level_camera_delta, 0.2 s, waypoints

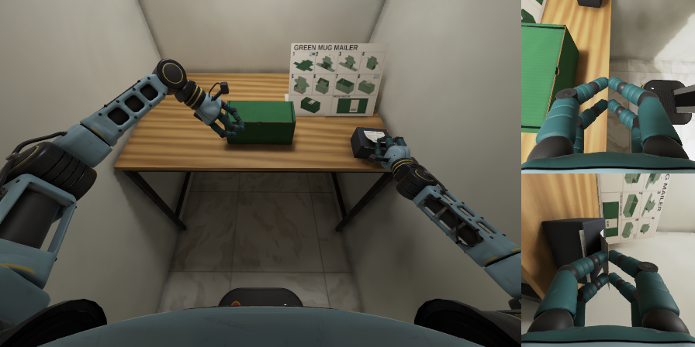R 442 490 484, 12 26 96, 3 -97 26, 0, tips 19 -7 130, 19 6 131, -19 6 131, -19 -6 130. L -74 404 460, 67 74 2, 2 0 -100, 0, tips 19 6 130, 19 -7 130, -19 -7 130, -19 6 130. Base. Head 0 54. Camera 1385, 0 81 58, 100 0 0

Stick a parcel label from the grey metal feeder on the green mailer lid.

R501463510500500500500t500503499i500493496m500494497r500506497 L500500501t500498499i500503498m500504499r500497498 E501500
